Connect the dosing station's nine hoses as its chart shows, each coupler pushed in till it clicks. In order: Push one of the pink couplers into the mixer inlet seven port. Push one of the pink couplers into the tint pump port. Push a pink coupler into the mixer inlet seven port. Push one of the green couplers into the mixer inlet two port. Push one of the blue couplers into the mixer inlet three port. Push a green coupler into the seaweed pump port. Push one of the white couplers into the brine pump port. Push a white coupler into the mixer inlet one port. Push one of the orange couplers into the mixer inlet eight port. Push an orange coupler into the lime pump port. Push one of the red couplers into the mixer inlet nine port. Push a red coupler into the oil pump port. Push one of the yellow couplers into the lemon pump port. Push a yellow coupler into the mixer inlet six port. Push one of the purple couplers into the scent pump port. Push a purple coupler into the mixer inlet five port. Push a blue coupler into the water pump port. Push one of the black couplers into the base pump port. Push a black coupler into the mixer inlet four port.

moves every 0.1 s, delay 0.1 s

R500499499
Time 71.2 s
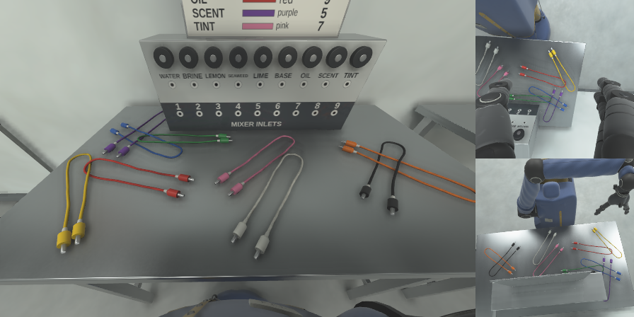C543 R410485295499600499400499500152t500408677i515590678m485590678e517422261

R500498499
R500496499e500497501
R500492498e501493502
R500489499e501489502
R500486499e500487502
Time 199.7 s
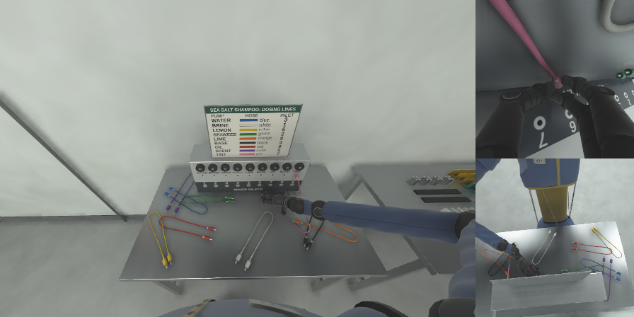C543 R548718396454560566411473463000t500490675i515520679m485501674e670611293

R499492498m500491495e502493502
R499483499
R499476499t500515493i500476491m500495498
R499477498t500510496i500481493m500499500
R498482499t500506498i500484494m500502501
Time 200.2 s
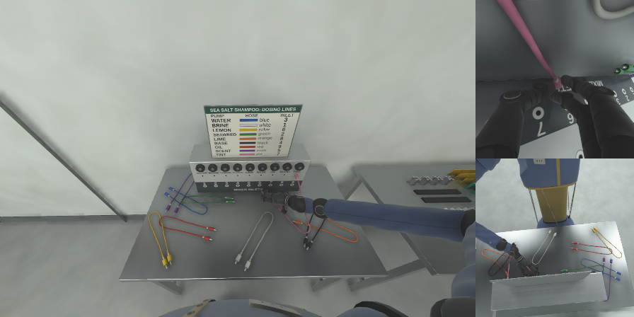C543 R548711395454560565411473463000t500490675i515520679m485500674e673607292

R498489500
Rt500508497
hold
hold
R500492492500503499500
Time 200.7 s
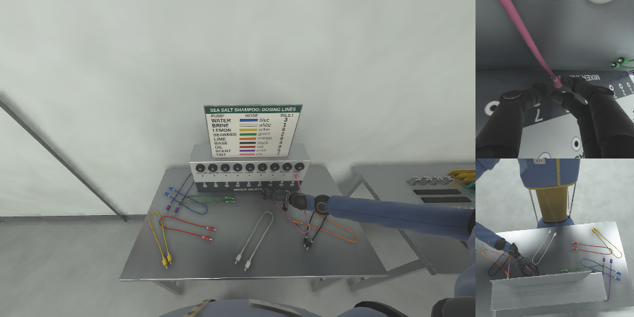C543 R548708396454560565411474462000t500489676i515519679m485502675e673606292

R501483486500507499500
R503469486500511500500
R505458489500514500500t500509496i500483493m500498499e509487493
R506459492500516500500
R507468495500517499500t500512494i500481492m500497498
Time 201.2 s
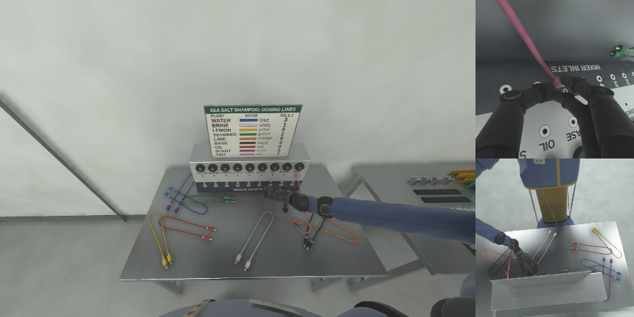C543 R551693391467561572406474479000t500489676i515519679m485502674e677602288

R506488495499518499500t500514493i500479491m500495497
R506508495499518500500t500517492i500477490m500493497
R507526495500518500500t500518491i500475489m500492496
R507534497500517499500t500521489i500473487m500491495e480533508
R504527501500514499500
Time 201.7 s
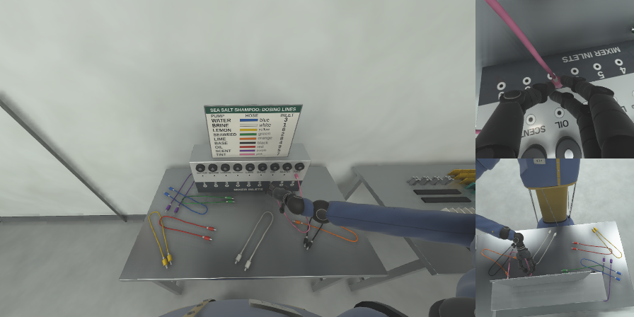C543 R555693389489562578404473508000t500490675i515519679m485500674e673609289

R501514506501510499500m500491496
R499505504m500491496
hold
R498499499500501500500t500518491i500474489m500493496
Rt500513494i500478491m500497498
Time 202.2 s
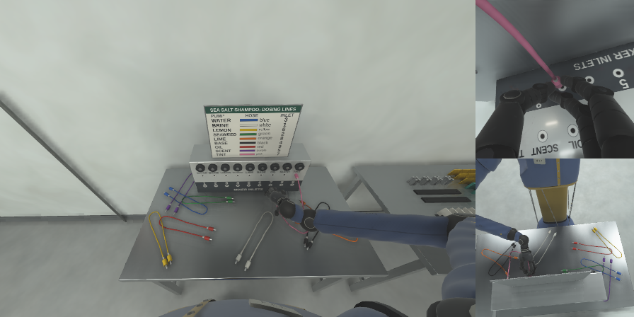C543 R557701390501562578406474522000t500490675i515519679m485499674e667617293

Rt500507497i500483493m500501500
Rt500507498m500502501
R498499501i500483494
R498499502t500508497i500484494
R498498503
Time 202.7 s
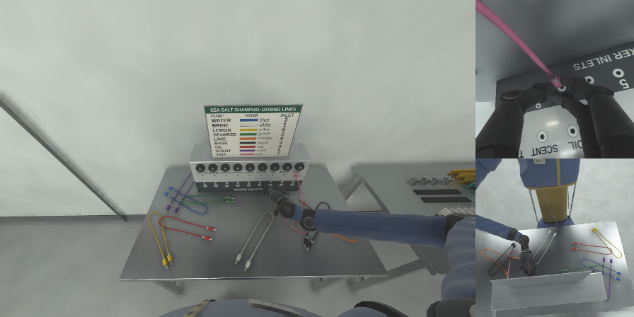C543 R557702391501562578406474522000t500488676i515518679m485501674e666618294

R497498503
R497499503
R498499504500501500500
R498499504
R498499503
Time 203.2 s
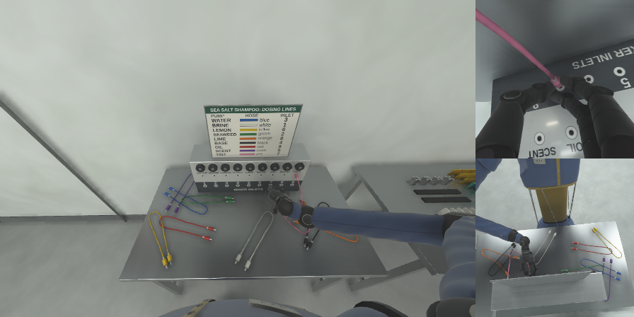C543 R556701393502562578406474523000t500488677i515518679m485501674e665618295

R498499503
R498498503
R499498503
R499499502
R499499502
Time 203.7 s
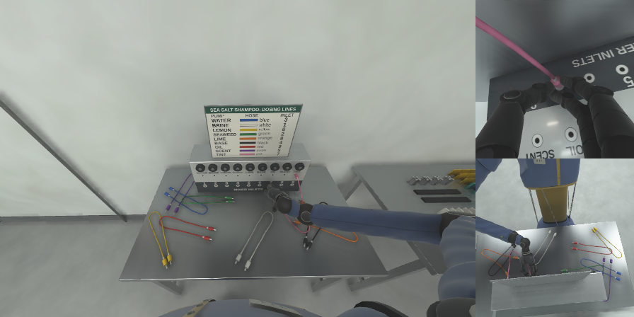C543 R556701396502562578406474523000t500488677i515518679m485501674e665619295

hold
R498499502
R498499502
R499498502t500510495i500483493m500499499
R499498503t500513494i500481492m500497498
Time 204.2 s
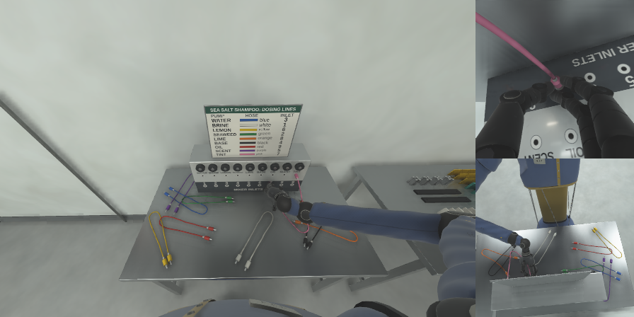C543 R556702397502562578406474523000t500488676i515518679m485501674e664619296

Rt500515493i500479491m500495497
R499499499t500519491i500477490m500493497
Rt500520490i500476489m500492496
hold
Ri500475489
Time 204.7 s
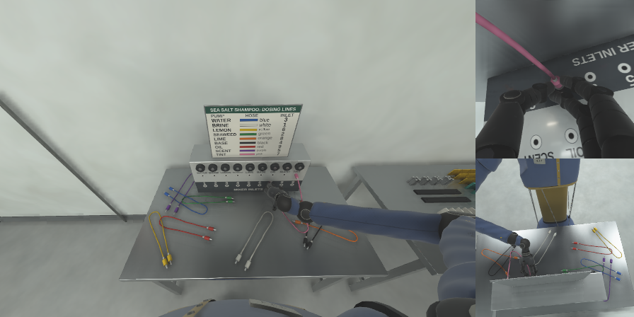C543 R556701397502563578406474523000t500489676i515518678m485499673e665619295

hold
hold
R498499501t500518492i500476490m500495498
R498499503t500513495i500480492m500498500
Rt500515493i500478491m500496498
Rt500518491i500476489m500494496
